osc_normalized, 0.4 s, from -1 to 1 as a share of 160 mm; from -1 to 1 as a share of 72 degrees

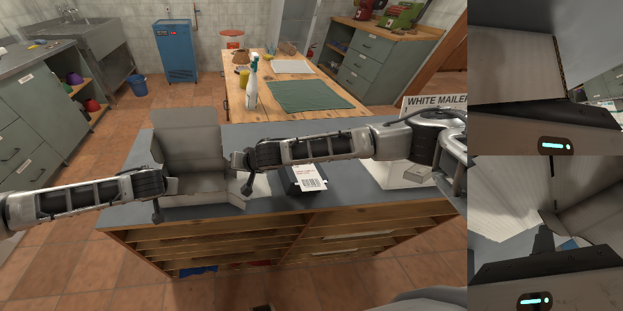R 494 -95 48, 55 24 -80, 6 94 33, 0. L 481 165 22, 57 16 -81, 6 97 23, 27. Base. Head -10 46. Camera 117 -15 504, 69 -12 -72, -17 -98 0

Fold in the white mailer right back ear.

[-0.079, 0.256, -0.010, -0.004, -0.172, -0.062, 1.00, 0.000, 0.000, 0.000, 0.000, 0.000, 0.000, 0.51, 0.000, 0.000, 0.000, 0.000, 0.000]
